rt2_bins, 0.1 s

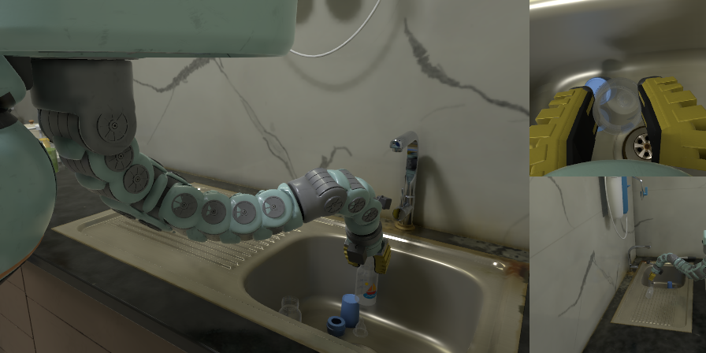R 689 -265 173, 50 3 -86, 5 -100 0, 31. Camera -72 -527 580, 79 55 -28, 58 -82 1

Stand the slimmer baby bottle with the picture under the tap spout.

0 130 121 118 128 128 116 179
